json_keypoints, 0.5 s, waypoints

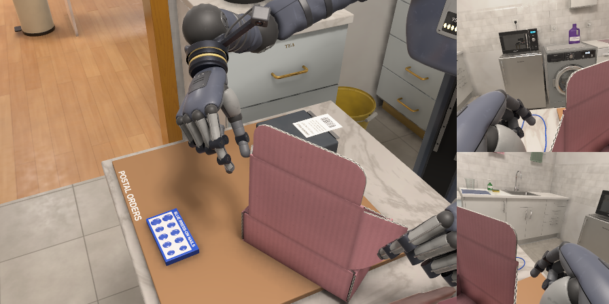R 695 -90 172, 4 60 -80, 90 32 28, 27, tips 15 18 124, 15 77 125, 6 43 74, -10 40 66, -21 39 59. L 677 159 174, 18 -58 -80, -96 9 -28, 27, tips 14 -17 124, 15 -76 126, 6 -43 74, -10 -40 66, -21 -39 60. Base. Camera 1041 251 574, -54 -56 -63, -71 71 -2
{"right": {"points": [691.0, -161.7, 268.6, 673.9, -97.7, 165.8, 716.8, -82.3, 179.1], "thumb": [14.7, 17.5, 124.0], "index": [15.0, 76.5, 125.4], "middle": [6.2, 43.3, 73.8], "ring": [-9.8, 39.9, 66.0], "little": [-21.4, 38.6, 59.4]}, "left": {"points": [655.6, 228.3, 270.0, 654.5, 161.1, 167.8, 699.8, 157.0, 181.0], "thumb": [14.5, -17.4, 124.1], "index": [15.2, -76.5, 125.8], "middle": [6.0, -43.0, 74.4], "ring": [-9.8, -40.2, 66.1], "little": [-21.3, -38.9, 60.1]}, "base": [0.0, 0.0, 0.000]}

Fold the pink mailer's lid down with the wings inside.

{"right": {"points": [698.7, -132.0, 266.8, 671.2, -71.9, 163.9, 710.9, -49.6, 177.2], "thumb": [15.5, 17.5, 125.0], "index": [14.5, 76.7, 125.3], "middle": [6.2, 43.4, 73.8], "ring": [-9.7, 40.2, 66.4], "little": [-21.2, 38.9, 58.8]}, "left": {"points": [655.8, 196.1, 267.4, 644.3, 130.1, 165.0, 688.4, 119.0, 178.2], "thumb": [15.2, -17.3, 125.1], "index": [15.1, -76.3, 125.7], "middle": [5.9, -42.3, 74.5], "ring": [-9.7, -40.2, 65.7], "little": [-21.1, -38.9, 60.3]}}
